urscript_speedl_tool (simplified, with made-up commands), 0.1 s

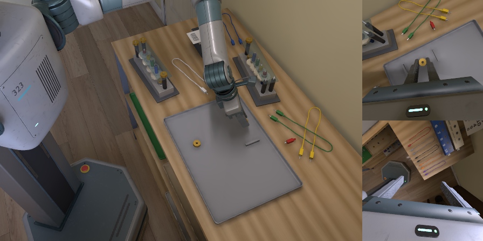R -312 562 38, 0 100 0, -26 0 -97, 128. L 201 939 694, 42 91 4, 9 0 -100, 24. Base. Camera 1789, -2 80 59, 100 2 0

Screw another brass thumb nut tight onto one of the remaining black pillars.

right: speedl(in_tool([-0.002, -0.004, -0.002, 0.00, 0.00, 0.00]), a=5)
right: rq_move(0)
left: speedl(in_tool([0.177, -0.137, -0.053, 0.06, 0.01, -0.12]), a=5)
left: rq_move(255)
set_base([0.000, 0.000, 0.00])
